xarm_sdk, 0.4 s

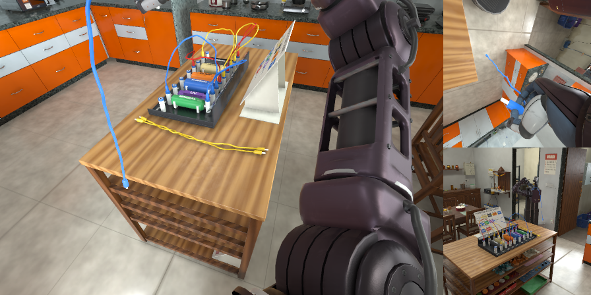R 503 -224 547, 92 19 -34, -36 76 -54, 3, tips 15 27 90, 15 48 92, 6 38 53, -9 36 47, -18 35 43. Base. Head -41 46. Camera 111 -56 608, 53 -45 -72, -65 -76 0
arm.set_servo_cartesian([503.4, -224.2, 547.1, -122.0, 50.1, -103.9])
arm.set_gripper_position(30)
arm.move_thumb(15.2, 27.3, 89.9)
arm.move_index(15.4, 47.6, 91.5)
arm.move_middle(5.7, 37.9, 52.5)
arm.move_ring(-8.9, 36.2, 47.1)
arm.move_little(-18.4, 34.9, 42.6)
base.move(0.0, 0.0, 0.0)
head.move(-40.8, 45.7)

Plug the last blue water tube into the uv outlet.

arm.set_servo_cartesian([502.3, -224.0, 547.6, -122.0, 50.1, -103.9])
arm.set_gripper_position(0)
arm.move_thumb(19.1, 47.8, 78.7)
arm.move_index(19.3, 28.0, 77.6)
arm.move_middle(5.7, 37.9, 52.4)
arm.move_ring(-9.1, 36.4, 47.0)
arm.move_little(-18.1, 34.9, 42.5)
base.move(20.1, 17.1, -0.7)
head.move(-40.7, 45.7)
